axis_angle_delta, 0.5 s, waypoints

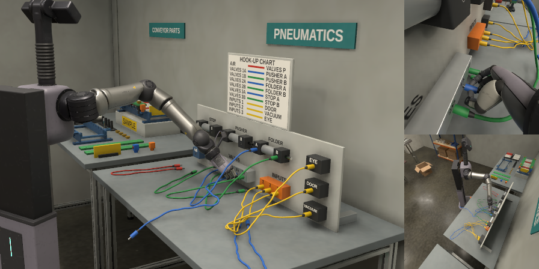R 444 -590 903, 62 -22 -75, -58 -78 -25, 1, tips 9 30 91, 15 49 93, 6 38 53, -8 36 46. Base. Camera -1159 -1369 1488, 84 49 -23, 50 -86 1

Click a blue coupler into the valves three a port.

position: 0.4 0.1 0.3; rotation: -0.07 -0.13 0.99 4.1; gripper: 0.0; thumb: 0.6 1.1 -0.6; index: 0.3 -1.5 -0.9; middle: 0.0 0.0 0.0; ring: 0.0 -0.1 0.1
